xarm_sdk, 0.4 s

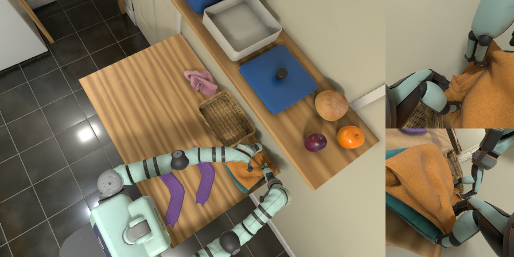R 805 -108 62, 38 0 -93, 25 96 10, 48, tips 12 8 104, 18 68 105, 3 70 105. L 815 15 63, 11 1 -99, -99 3 -11, 24, tips 13 -19 104, 18 -56 105, 3 -56 105. Base. Camera 329 10 1221, 23 22 -95, 84 -53 8
right.set_servo_cartesian([804.5, -108.4, 61.8, 173.9, 21.4, 163.3])
right.set_gripper_position(511)
right.move_thumb(12.3, 8.2, 104.4)
right.move_index(17.7, 68.5, 104.8)
right.move_middle(3.4, 70.0, 105.2)
left.set_servo_cartesian([814.6, 15.1, 63.0, -173.5, 0.5, -91.9])
left.set_gripper_position(258)
left.move_thumb(13.1, -18.8, 104.4)
left.move_index(17.6, -55.5, 105.4)
left.move_middle(3.2, -56.1, 105.2)
base.move(0.0, 0.0, 0.0)

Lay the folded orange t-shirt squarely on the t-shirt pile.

right.set_servo_cartesian([804.3, -104.1, 72.3, 174.0, 20.9, 162.9])
right.set_gripper_position(534)
right.move_thumb(12.4, 8.1, 104.4)
right.move_index(17.7, 70.8, 104.9)
right.move_middle(3.4, 70.2, 105.2)
left.set_servo_cartesian([820.6, 14.6, 69.1, -168.9, 0.5, -92.2])
left.set_gripper_position(569)
left.move_thumb(12.5, -3.3, 103.9)
left.move_index(17.7, -71.2, 105.5)
left.move_middle(3.2, -71.0, 105.3)
base.move(0.0, -0.1, 0.0)
